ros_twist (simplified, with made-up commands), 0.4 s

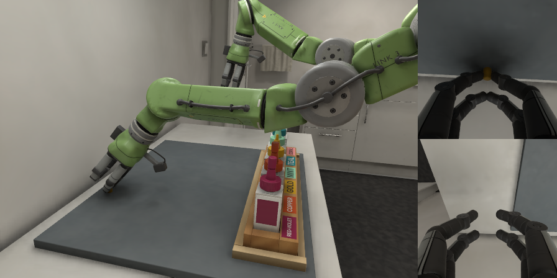R 590 -397 207, 23 -9 -97, 3 100 -8, 27, tips 19 -22 147, 18 22 146, -18 22 146, -18 -21 146. L 789 99 47, 63 4 -78, -6 100 0, 8, tips 18 12 146, 18 -13 146, -18 -7 144, -18 6 144. Base. Camera 403 651 355, 23 -92 -31, -97 -25 2

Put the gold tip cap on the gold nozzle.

right_twist: {linear: {x: 0.000, y: 0.000, z: 0.000}, angular: {x: 0.00, y: 0.00, z: 0.00}}
right_gripper: {position: 0.028}
right_thumb: {thumb_x: 0.000, thumb_y: 0.000, thumb_z: 0.000}
right_index: {index_x: 0.000, index_y: 0.000, index_z: 0.000}
right_middle: {middle_x: 0.000, middle_y: 0.000, middle_z: 0.000}
right_ring: {ring_x: 0.000, ring_y: 0.000, ring_z: 0.000}
left_twist: {linear: {x: -0.024, y: -0.005, z: 0.065}, angular: {x: 0.00, y: 0.00, z: 0.00}}
left_gripper: {position: 0.000}
left_thumb: {thumb_x: 0.002, thumb_y: -0.003, thumb_z: 0.000}
left_index: {index_x: 0.000, index_y: 0.004, index_z: -0.001}
left_middle: {middle_x: 0.000, middle_y: 0.003, middle_z: -0.001}
left_ring: {ring_x: 0.000, ring_y: -0.004, ring_z: 0.000}
cmd_vel: {linear: {x: 0.000, y: 0.000}, angular: {z: 0.000}}
